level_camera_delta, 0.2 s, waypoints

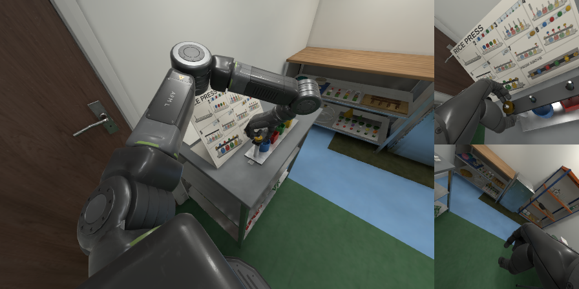R 569 197 -89, 0 100 0, 77 0 64, 12, tips 14 28 125, 15 66 126, 6 43 74, -10 41 66, -22 39 60. L 136 394 429, 0 100 0, 86 0 -51, 34, tips 15 -22 124, 24 -72 125, 6 -71 125, -10 -40 66, -21 -39 59. Base. Head 50 41. Camera 519, -6 70 71, 100 8 0

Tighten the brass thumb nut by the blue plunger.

R500500500t500500500i500500500m500500500r500500500l501500499 L501499500500482500491t499495500i500505500m500505500r500500499l500500500 B500500500 E499500
